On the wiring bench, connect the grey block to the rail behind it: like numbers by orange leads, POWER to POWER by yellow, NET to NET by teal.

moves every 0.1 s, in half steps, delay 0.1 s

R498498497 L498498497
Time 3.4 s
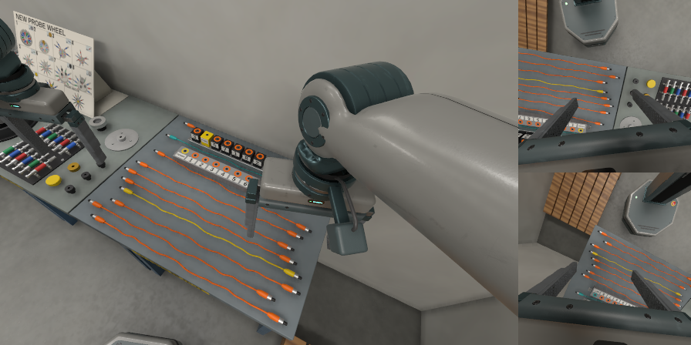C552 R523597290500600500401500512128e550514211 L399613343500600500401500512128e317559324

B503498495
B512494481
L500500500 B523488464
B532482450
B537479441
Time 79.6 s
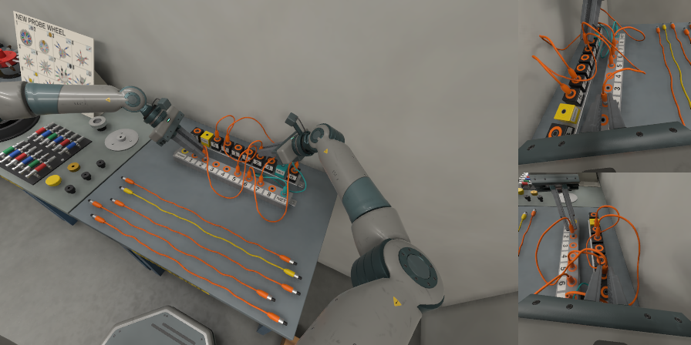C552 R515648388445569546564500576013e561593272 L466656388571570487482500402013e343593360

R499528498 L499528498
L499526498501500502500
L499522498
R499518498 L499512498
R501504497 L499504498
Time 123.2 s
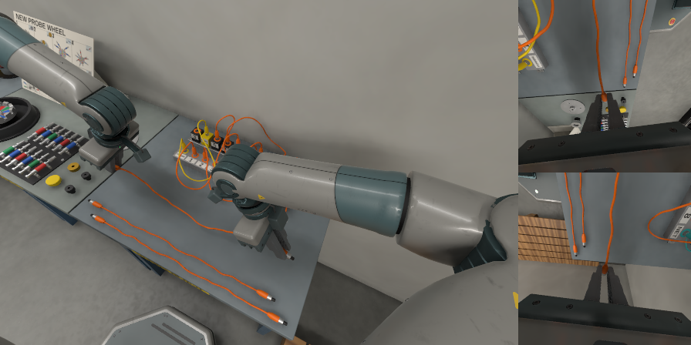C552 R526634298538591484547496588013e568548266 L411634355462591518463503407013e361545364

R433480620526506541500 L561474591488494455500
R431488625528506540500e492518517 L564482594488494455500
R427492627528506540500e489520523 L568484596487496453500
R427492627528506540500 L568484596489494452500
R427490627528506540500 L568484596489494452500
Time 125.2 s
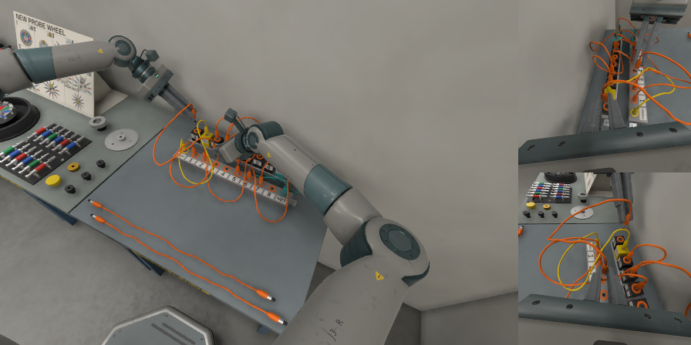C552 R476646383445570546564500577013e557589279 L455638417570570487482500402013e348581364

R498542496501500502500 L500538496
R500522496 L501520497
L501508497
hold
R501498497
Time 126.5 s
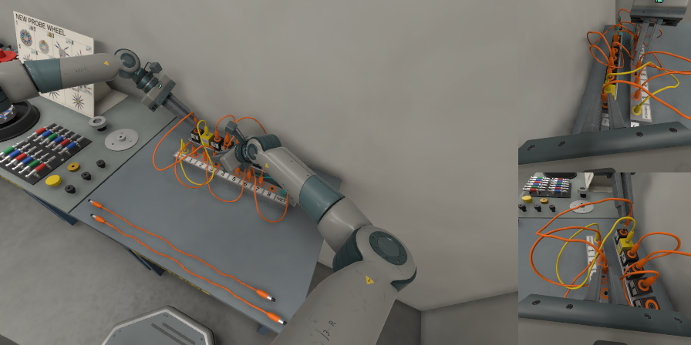C552 R476653383445569546564500577013e556595278 L455645416570570488482500402013e349586363

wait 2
R501502497 L501500497
R501508497 L501504497
R501514497499502498500 L501512497
R501518497 L499516498
R501520497 L499520498
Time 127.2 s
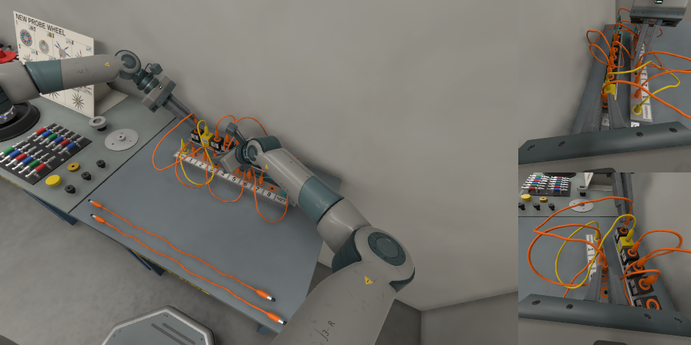C552 R476655383445570546565500576013e555596278 L455647416570570487482500402013e349587363

R501522497500500500500 L499520498
R503526496 L499524498500500500500
R501528497 L501526497
R501526497 L501524497
R502522499
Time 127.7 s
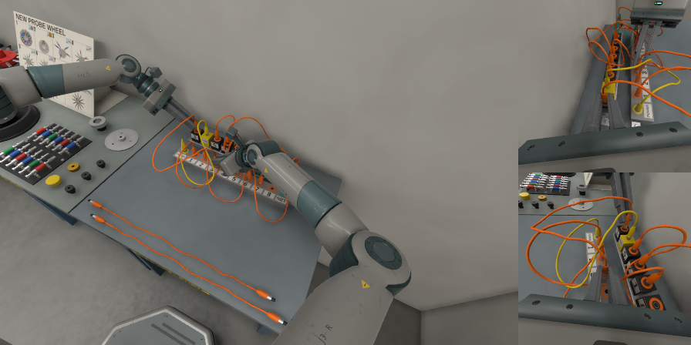C552 R476657383445568547565499576013e555598278 L455649416572569488483500402013e350589363

R502514499 L501516497
R501504497 L501504497
R501496497 L499494498
R501492497 L499490498
R501490497 L499488498
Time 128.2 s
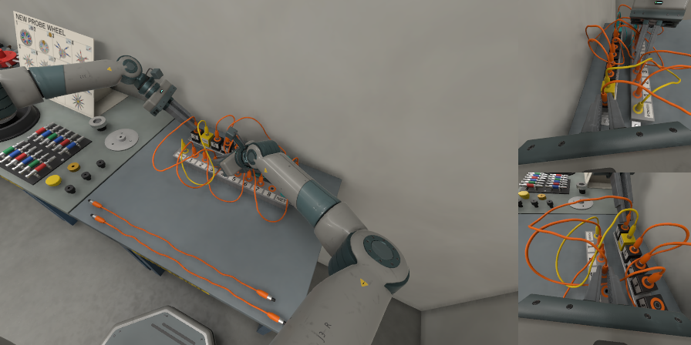C552 R476658383445569547565500576013e555598278 L455650416571570487482500402013e350589363

hold
R503490496
hold
hold
R500496496500500500500 L500496496500500500500
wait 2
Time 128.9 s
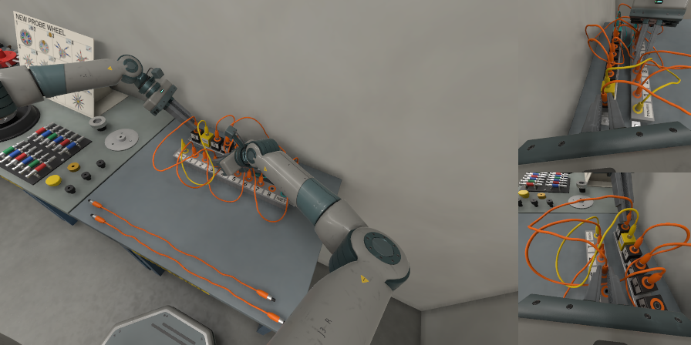C552 R476658383446570546565500576013e555597278 L455650416570570487482499402013e350589363

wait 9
R500498496500500500510 L500496496500500500511
R500498496500500500509
hold
R501498497
R501496497 L499496498
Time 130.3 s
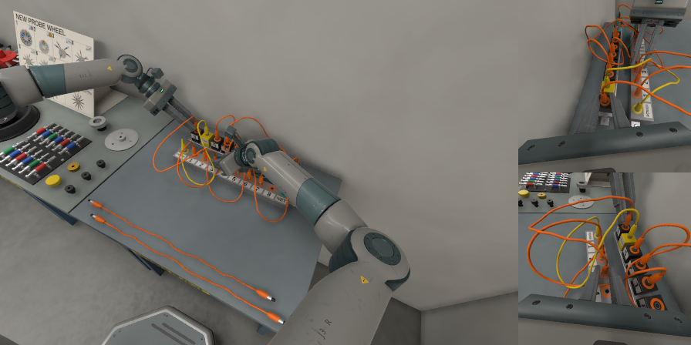C552 R476658383446570546565500576022e554597278 L455650416570570487482499402024e350589363

R508476494503500501500 L493476499502500499500
R516450486 L483450501
R523418474498500496500 L472422493504500505500
R525394459493498490500 L465406483505502511500
R522380448489496481500 L463404464506504522500
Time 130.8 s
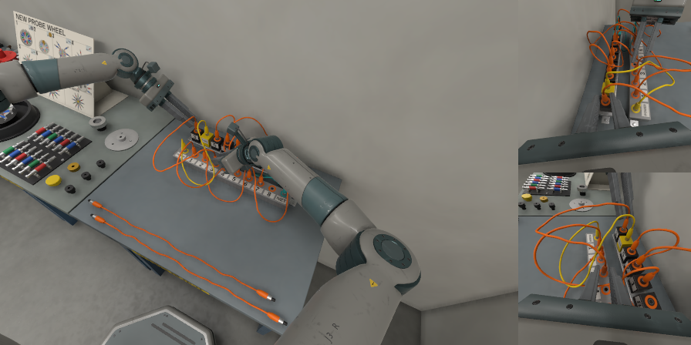C552 R478652381446570546565500576022e557594276 L453644416570570488482500402024e347585363

R520380440484496475500 L464412453509504529500
R520394431479496470500 L463426440510504535500
R527410421477496466503 L458440434512506539500
R533436407477494465500e504398500 L447458425513506541500e494452501
R539460395476494463500 L438476421513506542500e478432491
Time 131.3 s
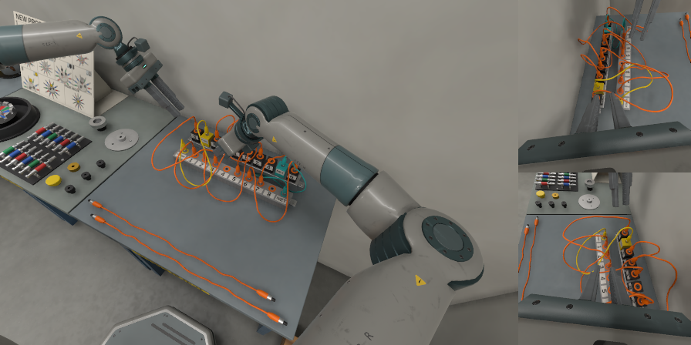C552 R483629369458583537563497578025e562572276 L445627407554583491479503402024e339569362

R545484384473494462500 L430494413514506544500
R548502373472494460500 L422506409512506545500
R551512370471494458500 L417514404512506545500
R553518369471494458500 L415516405513506547500
R553518369471494458500e499456494 L415516405513508547500
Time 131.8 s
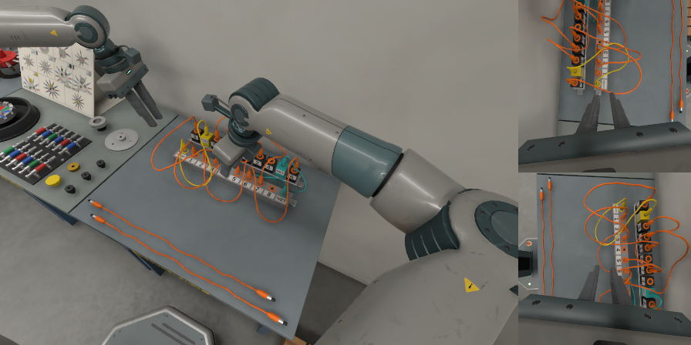C552 R492625345482596520558494581025e565557272 L430625389526597499474506404024e333557360

R555516368471494458500e499458494 L415516405513508547500
R554514366471494458500e496460497 L415514403513508547500
R554514366471494458500 L415514403513506547500
R555514368470494459500 L415514405513506547500
R554514371470494459500 L418514406513506547500
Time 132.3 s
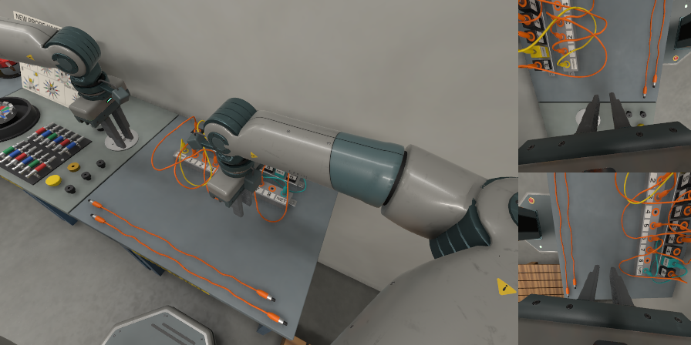C552 R503628318511599501553494584025e565548270 L412629370494599509468507406024e332550359

R552524376471494458500 L422522411511506548500e560492518
R547534385472494460500 L427534415511506548500e577502523
R541552399473494462500 L436552426511506546500e592518527
R534570413473494462500 L445570435512506543500
R527590430474494464500 L455588446513506541500
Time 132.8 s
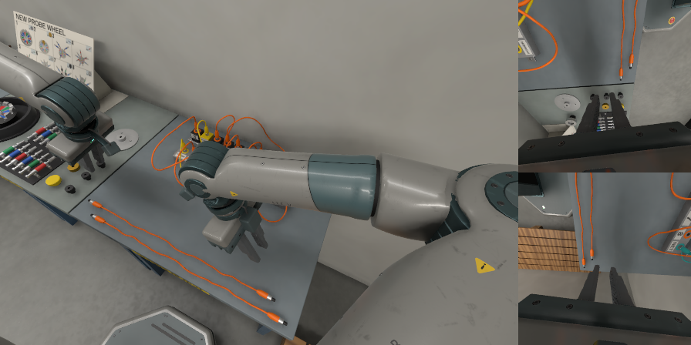C552 R513635294539591483548496588025e562548274 L396635352463591520462505408024e344549362

R521602441478494466500e445588570 L463602455512504539500
R516600455481496469500e448586564 L472600464510504535500
R512588464484496475500 L479588470509504529500
R507564472489496481500 L485564478508504521500
R503546479492498488500 L490546483504502514500
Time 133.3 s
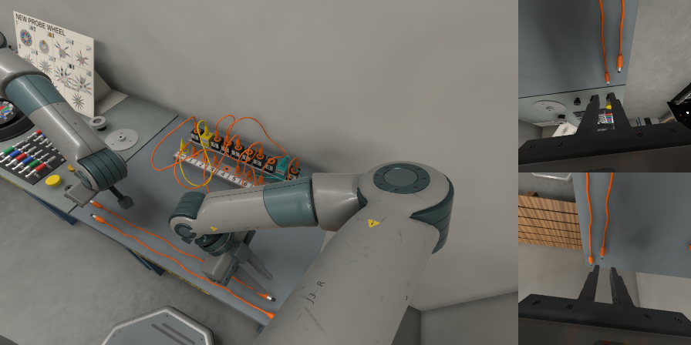C552 R518654282559575471544499590025e551564288 L389654344440575528458501409024e367566367

R501524488 L495524489
hold
hold
hold
hold
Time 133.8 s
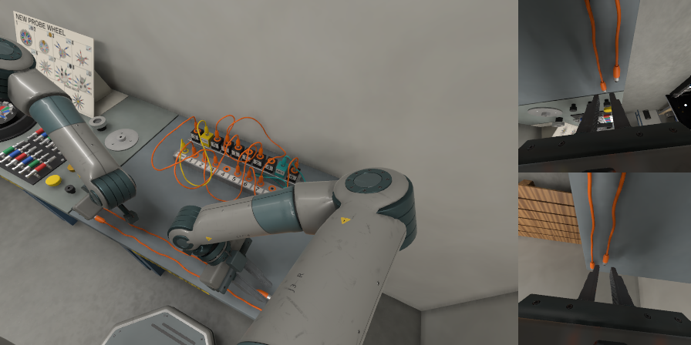C552 R518660280564571469543500590025e548570290 L388660342436571530457500410024e372572367

hold
hold
R499500498
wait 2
R501508497 L499510498
R501520497 L498520501
R501532497 L498532501501502502500
R502536499499498498500 L498536501
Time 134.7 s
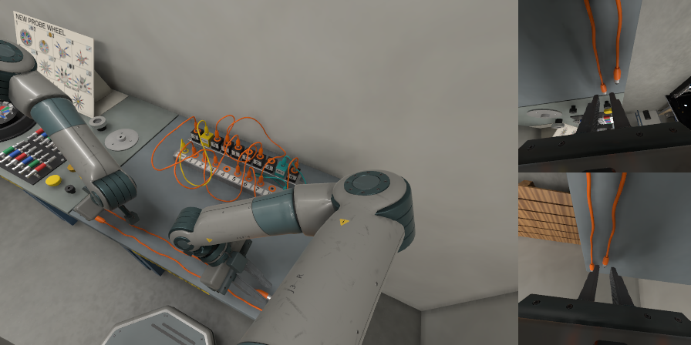C552 R519663280563571469544500590025e548572290 L387663342436571530457500410024e372573367

R503532496 L497532499
R501524497 L497524499
hold
hold
hold
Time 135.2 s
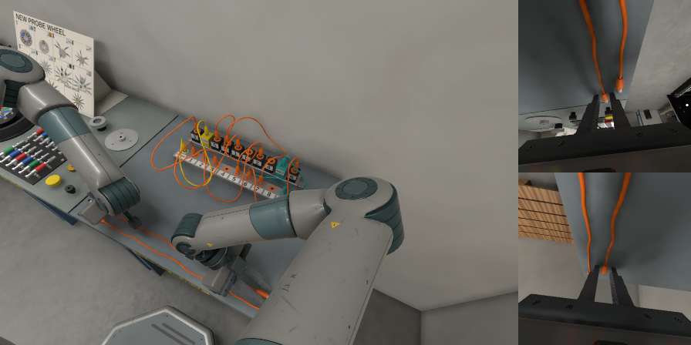C552 R519668280564570469543500590025e547576291 L387668342436570531456500410024e373578366

R499502498501500502475 L499500498500500500476
hold
hold
L499500498
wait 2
R501478497 L499476498
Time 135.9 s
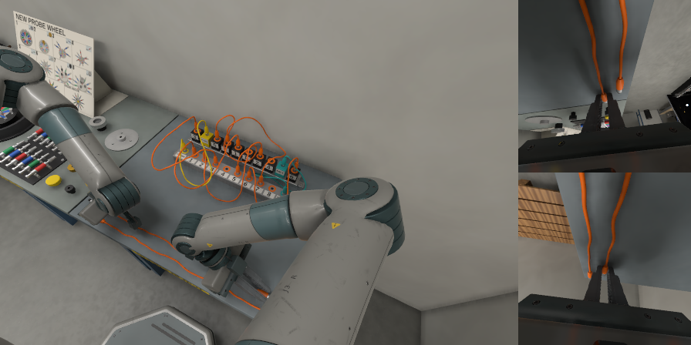C552 R519668280564570470543500590013e547576291 L387668342436570531456500410013e373578366

R500450500 L502450499499500498500
R501414506507504506500 L509414500500496491500e487414506
R501390515513508509500 L519392502500492482500e481374502
R501380526523514516500 L529380504502486472500
R501380535529518519500 L541378507502482466500
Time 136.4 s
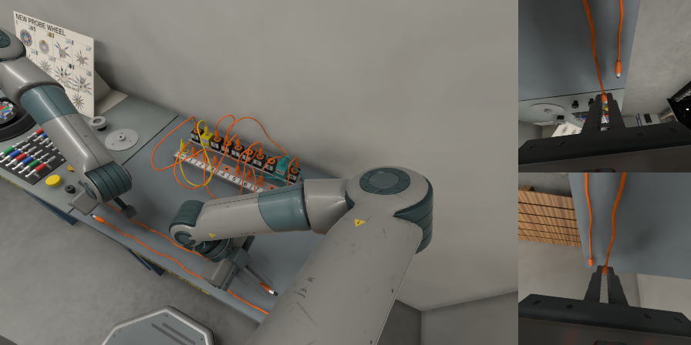C552 R519654282560574472545497589013e551567288 L389654343440574530459503409013e371566367

R501392548533520522500 L552390511501480460500
R502404561533520524500e556414418 L561404517502480457500
R505422575534520526500 L574426525502480457500e439442483
R506440588534520526500 L585444531502480457500
R508460600536520525500 L597464536502480457500
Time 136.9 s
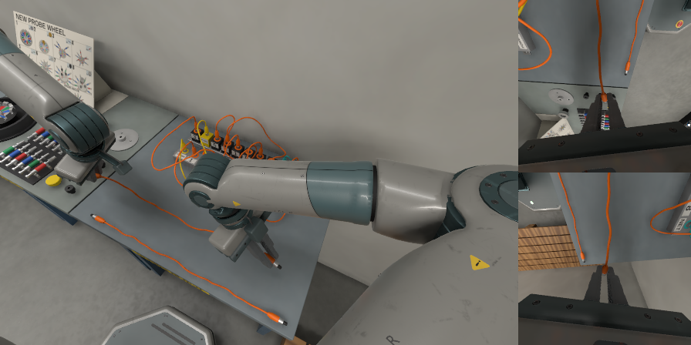C552 R519634294543589484559486580013e562547273 L401634346461589523475514404013e357546364

R508476611536520525500 L605480539504480456500
R509484617537520527500 L608490542504480456500
R509486622537520527500e522514472 L611492543503480454500e494530505
R509486622537520527500 L611492543503480454500
R509486622536518525500 L612490545503480454500
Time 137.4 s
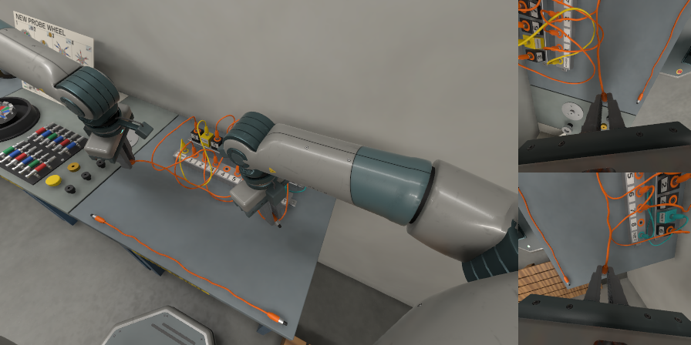C552 R521629315525597500572481567013e569546263 L421630354484596521493520402013e353545363

R509486622538518524500 L612492545503480454500
R509484622538520524500 L612490545503480454500
R511484621539520526500e508530494 L613490546503480454500
R509482622539520526500e505528497 L613488546503480454500
R511484621537520527500 L612488545503480454500e520532506
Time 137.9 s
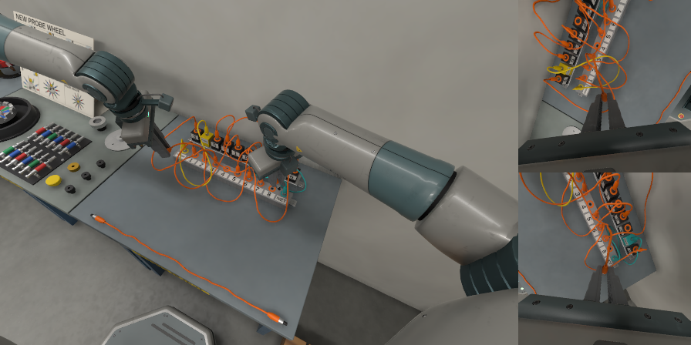C552 R523626344508597525585481549013e571551261 L447628365514597522516519403013e354552365

R509482622537520527500 L612488545503480454500e525532506
R510482624537520527500 L612488545503480454500
R511484621538520524500 L610488545503480454500
R509490613538520524500 L604498542503480454500
R505502599536520525500 L594512535504480456500
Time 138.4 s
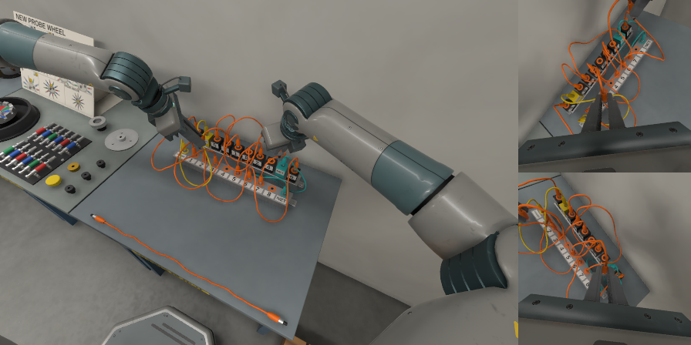C552 R526622370495587548594488531013e571558263 L471626375540588527535512407013e359558366

R497530574536518525500 L576544520505480458500
R490554549533516522500 L558576506504482461500
R489578523526514518500 L538598495504486467500e498618492
R487586510520510515500e501580488 L523604492503490474500e496614486
R490584502513506509500e497568493 L511596490501494484500e496592486
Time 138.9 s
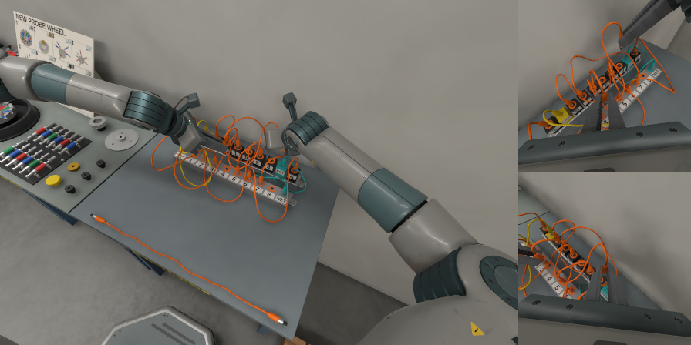C552 R526631383490573567598498517013e572571262 L485638379558574535549503413013e362576366

R493576499e493554499 L503582492e498572487
R496558497 L500560496e500546491
R496540497 L498542496e504530494
R496522497 L498522496e503516496
Le504508498
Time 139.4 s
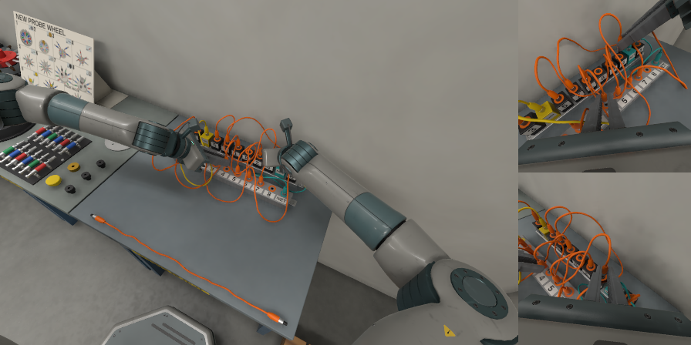C552 R525645383489570570599500516013e571582261 L486653378561570536551500414013e361590364

hold
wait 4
L498498501
hold
hold
hold
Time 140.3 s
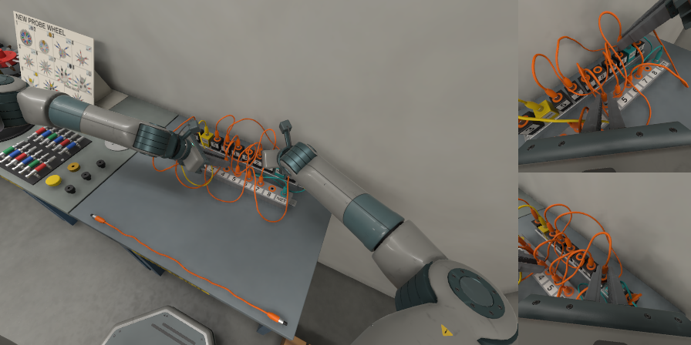C552 R525645383489570570599500516013e571583261 L486653378561571536551500414013e361591364

R499502498 L497502499
R499506498500502500500 L497506499501500497500
R499512498 L497512499
R499516498 L499518498
R499518498 L499520498
R499520498 L499522498
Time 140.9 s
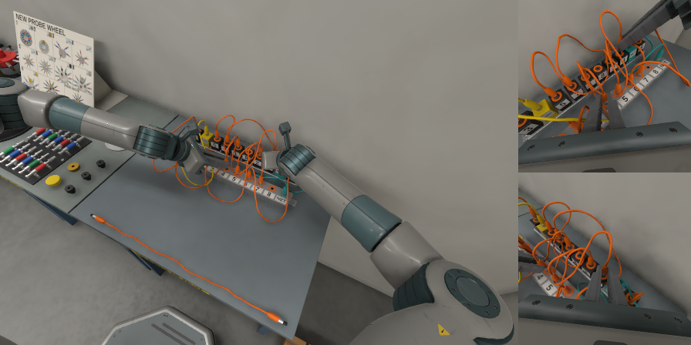C552 R525647383489570570599500515013e571584261 L486655378562570536551500414013e361593363

R501526497 L497524499
R501528497 L497528499
hold
hold
R501516497 L498516501
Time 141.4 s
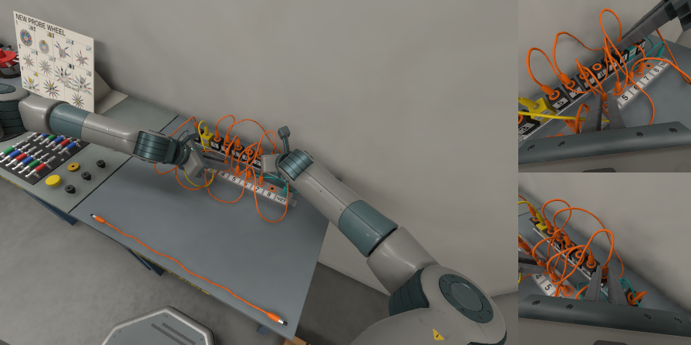C552 R525649383489569572599500515013e570587261 L486657378563568537551500414013e360596362

R501508497 L498506501
R501496497 L497496499e509486505
R501490497 L497490499
L497488499
R501488497499500498500
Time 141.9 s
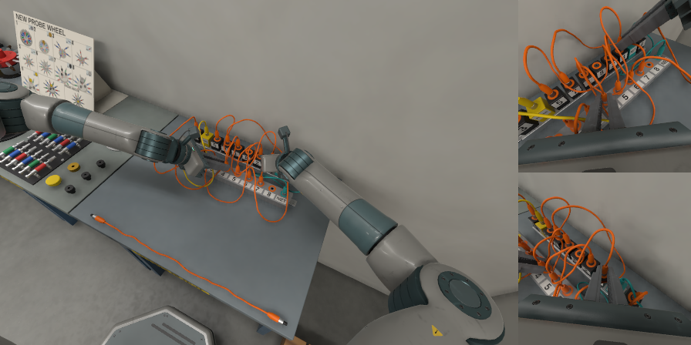C552 R525650383489570571599501515013e570586261 L486658378562570536551499414013e361595363

hold
hold
hold
L497496499
L497504499
L497510499
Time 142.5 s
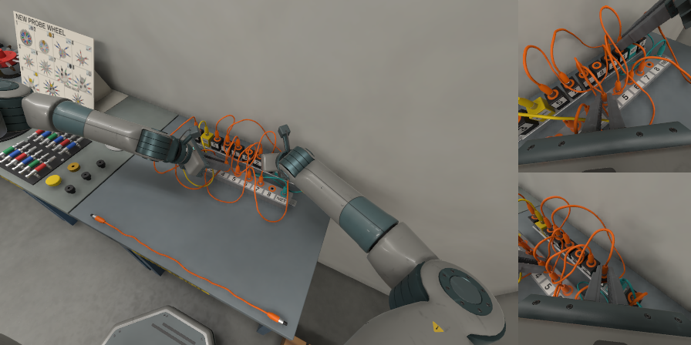C552 R525650383489571570599501515013e570586261 L486658378561570536551499414013e361594363

L497514499
R501490497 L497508499
L497500499
hold
L497498499
